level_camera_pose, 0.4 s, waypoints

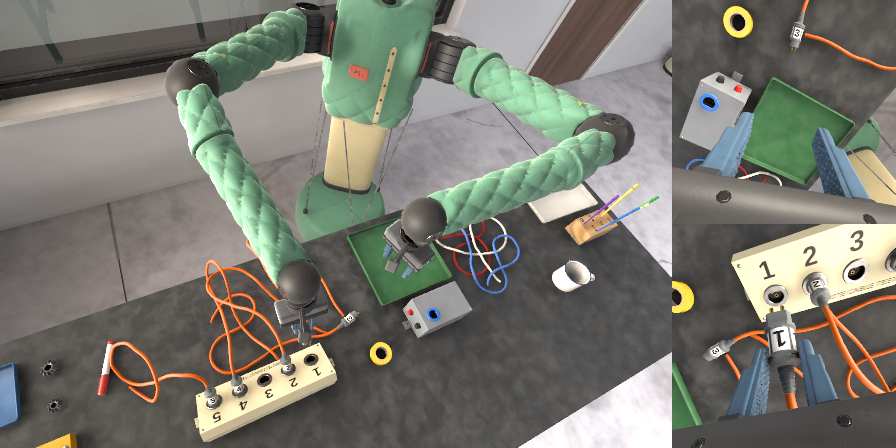R 22 917 245, 8 98 -16, -93 2 -35, 27. L 241 813 376, 0 100 0, -65 0 76, 56. Camera 1986, 10 86 50, 99 -11 0
R505729311508598484407502465027 L560703344500600500435500576056

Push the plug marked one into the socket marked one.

R509748308497600505409500459000
